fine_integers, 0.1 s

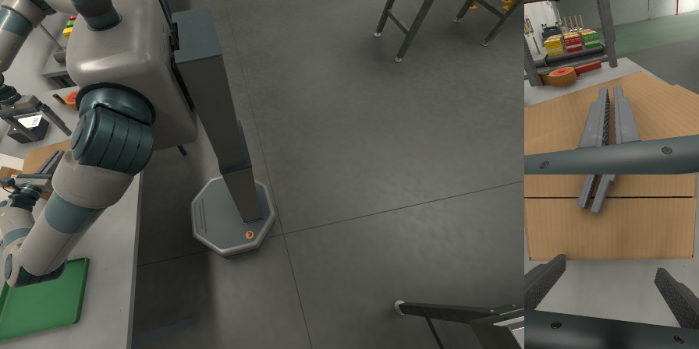R 602 -230 166, 1 17 -99, 100 -5 0, 128. L 566 -137 143, -28 -95 -14, -96 29 0, 8. Base. Camera -153 550 840, -7 -48 -88, -97 24 -5
60191,-22979,16570,-21908,-20773,-1805,12800,56572,-13733,14324,10769,-14479,9407,781,0,0,0

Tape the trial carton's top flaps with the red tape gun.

60718,-30370,15978,-24365,-18173,-1748,12200,56546,-13892,14070,10799,-14523,9401,891,-4,4,2
